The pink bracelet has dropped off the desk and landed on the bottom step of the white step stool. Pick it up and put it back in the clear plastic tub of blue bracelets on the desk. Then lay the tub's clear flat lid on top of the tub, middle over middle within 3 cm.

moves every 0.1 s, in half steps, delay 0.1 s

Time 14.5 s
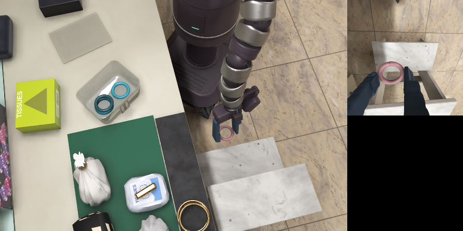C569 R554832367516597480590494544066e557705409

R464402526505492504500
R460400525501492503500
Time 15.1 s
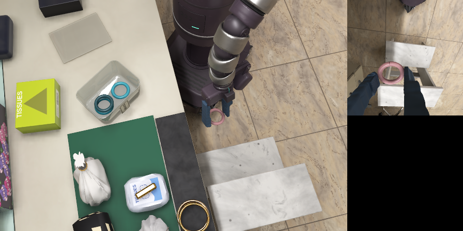C569 R541800373514597482585497552066e557680418

R444408521501492503500e457424521
R437404519501490504500e463432528
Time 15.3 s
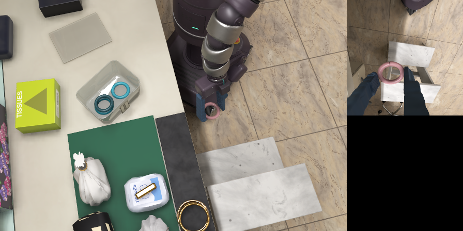C569 R535790375514597482584498554066e551670419

R436410521501490503500e464446526
R432416519501492503500e464454524
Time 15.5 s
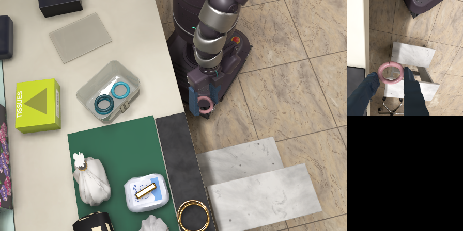C569 R528779377513597482582500558066e547662423

R423420521499492502500e456460517
R415430520499492502500
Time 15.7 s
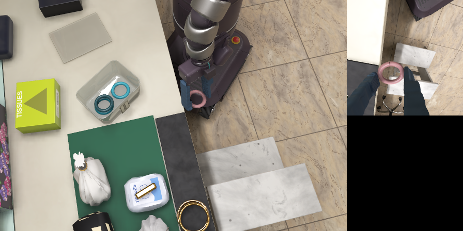C569 R521770378513598482580500560066e543657426

R413440521501492503500
R405448519499492502500
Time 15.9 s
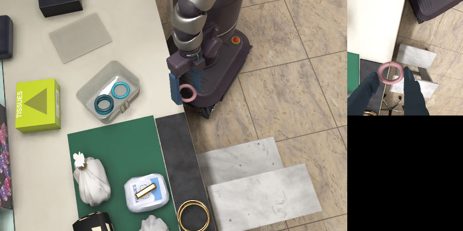C569 R512762380513597482578501563066e538653428

R401462519499492502500
R392478519499494502500e415484495
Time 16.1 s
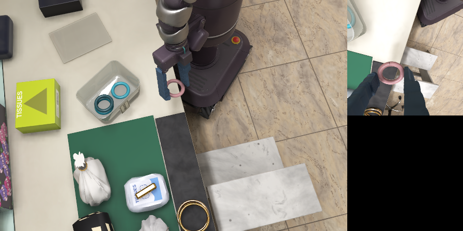C569 R502757382513598482575502566066e530649428

R392488514499494502500e414496492
R390492513499494504500
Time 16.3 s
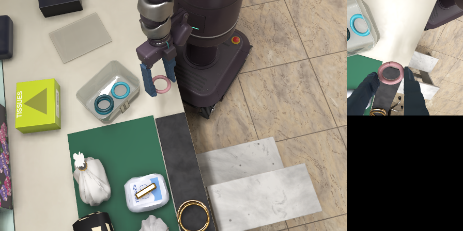C569 R490754384513598482574502568066e521647427

R394498515497494503500
R394498513497494503500
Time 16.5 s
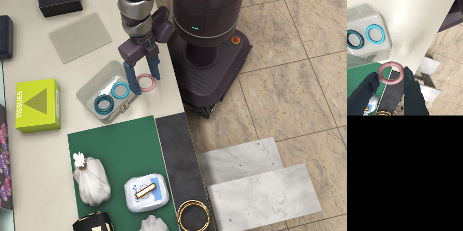C569 R478754385513598483572503570066e510647427

R399498512499496504500
R418498512499496504500
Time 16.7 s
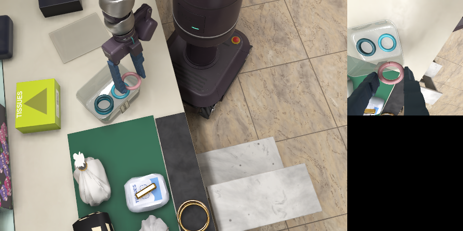C569 R466754387513598483570503572066e498646427

R444498509
R471498505
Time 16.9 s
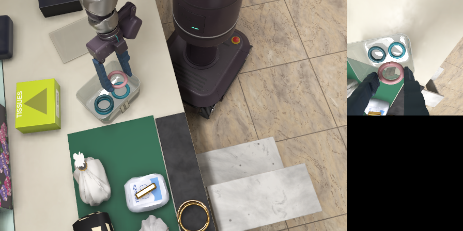C569 R456754388513598483568504573066e489647428

hold
hold
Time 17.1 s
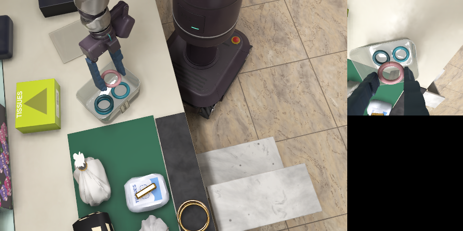C569 R453754389513598482568504573066e486647429

R502496501
hold
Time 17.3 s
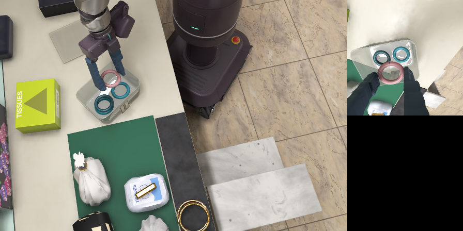C569 R453754389512598482568505573066e486647429

R500502500
R503516499e501514492
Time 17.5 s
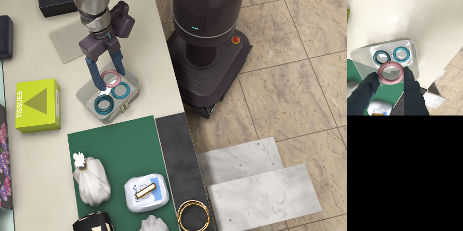C569 R452754389512598482568505573066e486647429

R503532499e498524487
R501550496e491530484
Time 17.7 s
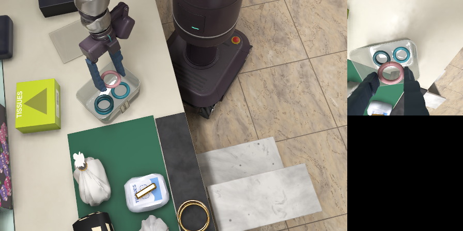C569 R453756388512598482568505573066e486648428

R501562496e489536482
R503566499
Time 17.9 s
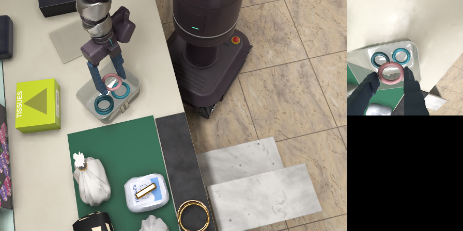C569 R452761388512598482568505573066e485651426

R500556500
R500540500
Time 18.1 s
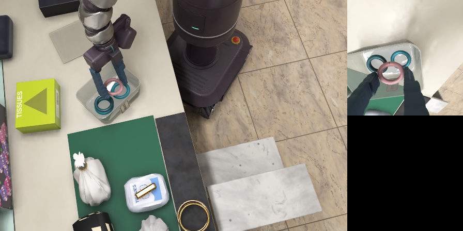C569 R453769387513598483568504573066e483656424

R502528501
R500522500
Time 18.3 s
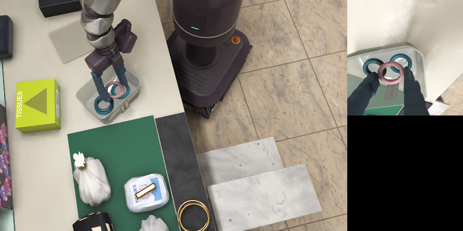C569 R452774387513598482568504573066e481658423

R500516500499500502510
R502506501499500502508
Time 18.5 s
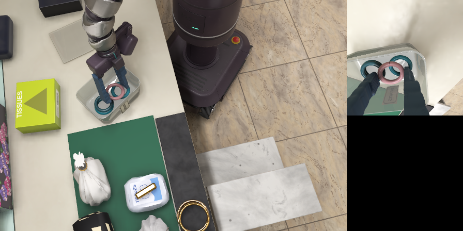C569 R452777387512598482568505573066e481660422

hold
hold
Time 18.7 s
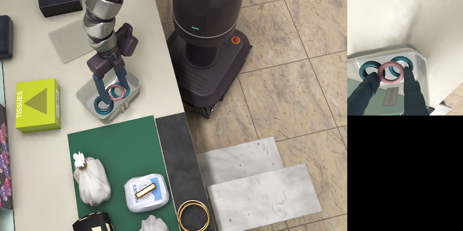C569 R452778387512598482568505573066e481660422

hold
hold
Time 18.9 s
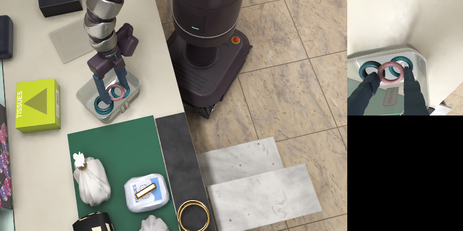C569 R452778387511598482568506573066e481660422

hold
hold
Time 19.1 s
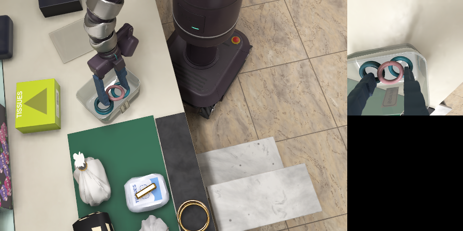C569 R452778387511598482568505573074e481660422

hold
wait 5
R503478503
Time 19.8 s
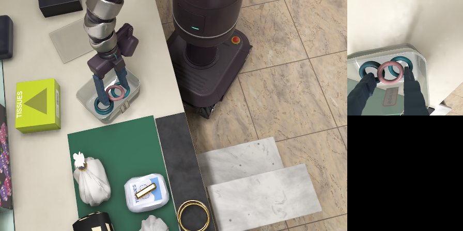C569 R452778387512598482568505573074e481660422

R503456503
R503432503
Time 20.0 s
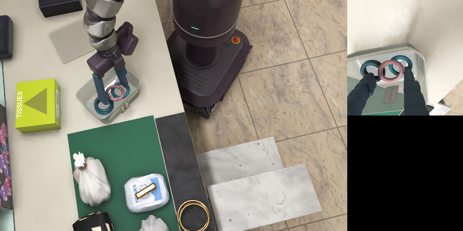C569 R453775387511598482568505573074e482659422

R500412506500498500471e518458521
R487408519500494500500e509456528
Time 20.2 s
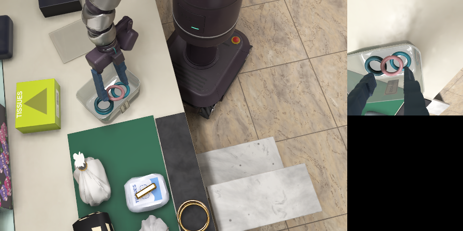C569 R453767388511598482568506573074e484655424

R473418535501490503500e496460530
R453452558503482505500
